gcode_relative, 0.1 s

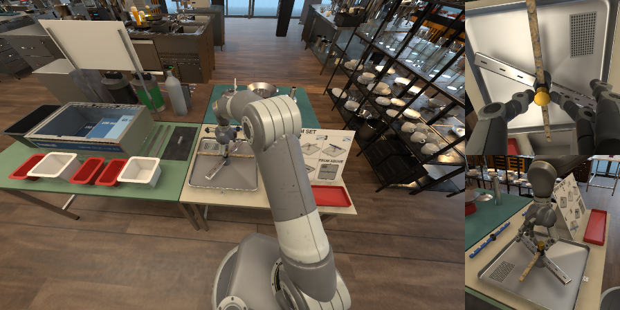R 557 392 113, 0 0 -100, 100 6 0, 26, tips 0 -26 176, 30 98 176, 0 23 178, -30 95 176. Base. Camera 13 180 789, 60 19 -78, 30 -95 0

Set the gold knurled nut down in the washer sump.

G91 G1 X0.0 Y0.0 Z0.0 A0.0 B-0.1 C11.3 S10.9
